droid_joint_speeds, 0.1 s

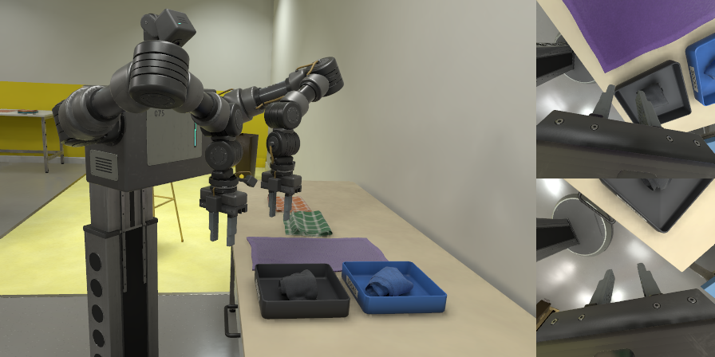R joints 110 14 -112 126 -65 6 -70, 402 -109 1007, 0 0 -100, 100 -1 0, 41. L joints 115 19 -119 130 -60 5 106, 401 151 1007, 0 0 -100, 100 0 0, 38. Torso joints 781. Base. Camera 1037 -886 1385, -54 82 -22, 83 56 5

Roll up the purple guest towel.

[0.00, -0.01, 0.00, -0.01, 0.00, 0.00, 0.00, 0.63, 0.00, 0.01, 0.00, 0.00, 0.00, 0.00, -0.01, 0.65, 0.000, 0.054, 0.001, 0.64]
